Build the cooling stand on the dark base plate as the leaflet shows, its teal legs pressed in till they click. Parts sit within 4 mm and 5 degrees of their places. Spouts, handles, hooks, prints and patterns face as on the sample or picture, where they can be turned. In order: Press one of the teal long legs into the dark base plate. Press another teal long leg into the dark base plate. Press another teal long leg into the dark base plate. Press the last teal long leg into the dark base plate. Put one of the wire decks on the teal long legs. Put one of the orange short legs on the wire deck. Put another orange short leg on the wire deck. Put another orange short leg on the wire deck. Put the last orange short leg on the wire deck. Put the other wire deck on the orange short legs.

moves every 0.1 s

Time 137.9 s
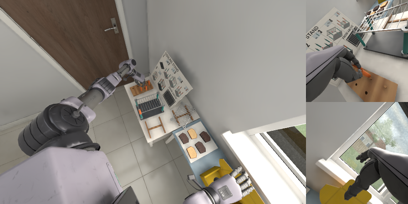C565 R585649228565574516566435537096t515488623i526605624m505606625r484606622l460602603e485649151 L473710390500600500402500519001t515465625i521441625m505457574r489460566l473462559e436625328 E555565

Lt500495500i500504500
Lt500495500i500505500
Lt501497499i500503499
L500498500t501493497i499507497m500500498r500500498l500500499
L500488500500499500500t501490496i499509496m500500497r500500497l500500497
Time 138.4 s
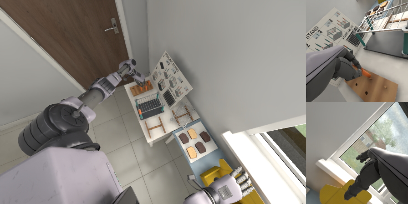C565 R585649228565574516566435537096t515488623i526605624m505606625r484606622l460602603e485649151 L473709390500600500402500519000t515462625i521444626m505456574r489460565l473462559e436625328 E555565

L500474500m500500497
L503462496t502490497i499510497m500500497r500500497
L509455490i499510496m500500497r500500497l500500498
L517457481m500500497l500500498
L524463474m500500497r500500497l500500498
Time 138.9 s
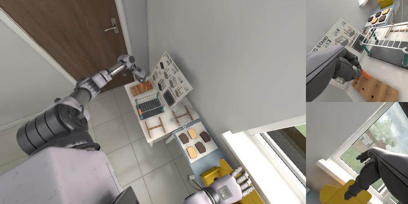C565 R585649228565575516566435537096t515488623i526605624m505606625r484606622l460602603e485649151 L477690386499600500402499518000t514461624i521445625m505456569r489460561l473462555e416621325 E555565

L531472467499501498500t503490497m500500497l500499498
L534480464m500500497r500499497l500499498
L535484463499500498500
L535485463m500499497l500499498
L535486463499500499500t504490497r500499499
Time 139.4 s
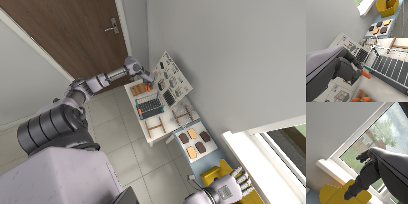C565 R585649228565574516566435537096t515488623i526605624m505606625r484606622l460602603e485649151 L494679367501600500402501518000t514461624i521445625m505456564r488459557l473461552e410622321 E555565

L535486462499500499500
L535486462
L535486463499500499500r500499499l500499499
L535489463
L533494465499500499500
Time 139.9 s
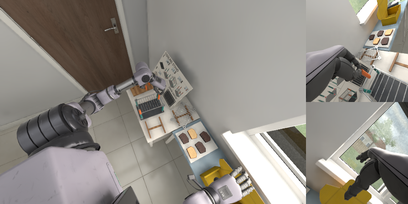C565 R585649228565574516566435537096t515488623i526605624m505606625r484606622l460602603e485649151 L513671347502600498402503518000t514461624i521444625m505455563r488457556l472460551e423637310 E555565

L525503474
L516510483
L507509493
hold
hold
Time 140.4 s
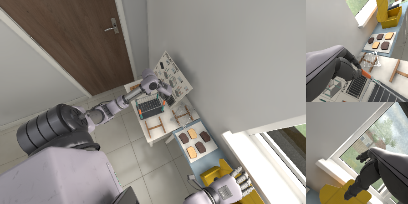C565 R585649228565574516566435537096t515488623i526605624m505606625r484606622l460602603e485649151 L521674339503600498402503518000t514461624i521444625m505455563r488457556l472460550e433645300 E555565

hold
hold
L499502501
L499503502
L500504502
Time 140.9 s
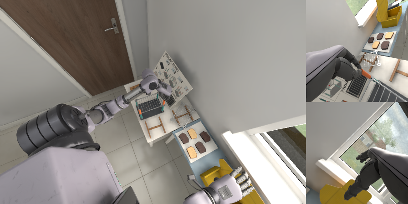C565 R585649228565574516566435537096t515488623i526605624m505606625r484606622l460602603e485649151 L521675339503600498402503518000t514461624i521444625m505455563r488457556l472460550e432645300 E555565

L500504501
L500504500
L500505499
L500505500
L500504500
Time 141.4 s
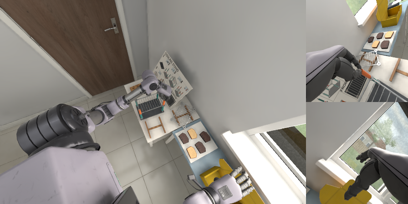C565 R585649228565574516566435537096t515488623i526605624m505606625r484606622l460602603e485649151 L521677339503600498402503518000t514461624i521444625m505455563r488457556l472460550e433646300 E555565

hold
hold
hold
L499503500
L499504499
L498506499
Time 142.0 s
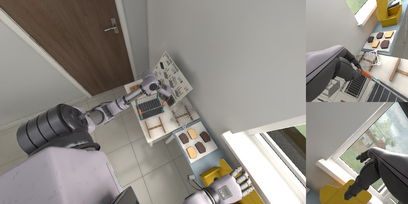C565 R585649228565574516566435537096t515488623i526605624m505606625r484606622l460602603e485649151 L521678339503600498402504518000t514461624i521445625m505455563r488457556l472460550e433646299 E555565

L498507499
L498509499500500500500
L499511499
L499511499
L498511499
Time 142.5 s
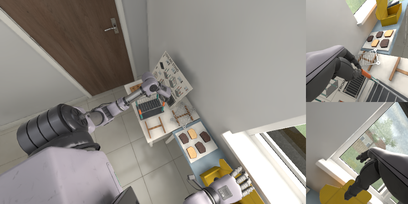C565 R585649228565574516566435537096t515488623i526605624m505606625r484606622l460602603e485649151 L520681339504600498402504518000t514461624i521445625m505455563r488457556l472460550e433646298 E555565

L497512498
L496513498
L495513498t501490497i499509497
L495512498
L498507499
